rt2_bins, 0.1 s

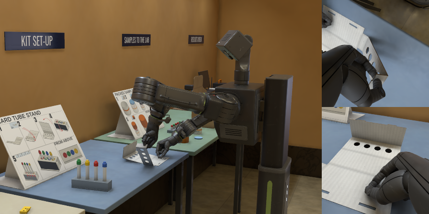R 449 -72 11, 1 59 -80, 100 -1 1, 0, tips 16 34 103, 15 43 103, 6 37 59, -8 34 53, -18 33 48. L 438 144 112, 39 67 -63, -1 69 72, 0, tips 15 -31 90, 16 -42 91, 6 -38 53, -9 -35 47, -18 -35 43. Base. Camera -375 1854 605, 39 -91 -16, -92 -40 2

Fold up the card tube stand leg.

0 128 128 128 128 128 128 255 128 130 128 128 127 128 128 128 127 128 128 128 128 128 128 128 120 133 139 125 123 255 128 128 128 128 128 128 128 128 128 128 128 128 128 128 128 128 128 128
